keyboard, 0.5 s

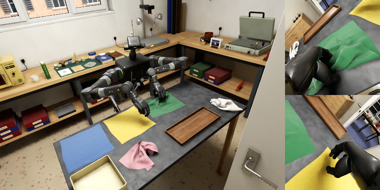R -50 753 931, -1 100 0, 83 1 -56, 31, tips 15 24 124, 24 70 125, 6 69 125, -10 40 66, -21 39 59. L 67 802 1180, 0 100 0, -54 0 84, 46, tips 15 -16 124, 21 -77 126, 4 -77 125, -13 -78 122, -28 -80 109. Base. Camera 823, -4 54 84, 100 8 0

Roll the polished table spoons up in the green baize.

R> z65 thumb 0 -36 -1 index -3 34 -2 middle -2 37 0 ring -4 65 56 little -9 60 46
